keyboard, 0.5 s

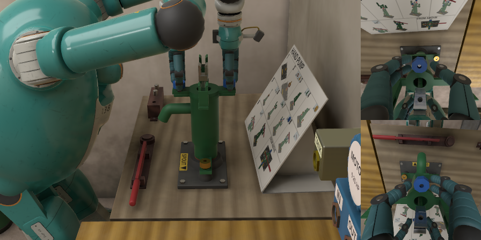R -26 504 1264, 1 100 1, -5 -1 100, 38, tips 0 -28 145, 12 28 146, -12 27 147. L 106 504 1257, 1 100 0, -11 0 -99, 38, tips 0 28 145, 12 -27 147, -12 -27 147. Base. Camera 757, -2 44 90, 100 4 0

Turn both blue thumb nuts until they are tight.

R> d2 w1 q17 x13 thumb 0 7 0 index 0 -7 0 middle 0 -7 -1 L> d1 q17 x14 thumb 0 -9 0 index 0 8 0 middle 0 5 0
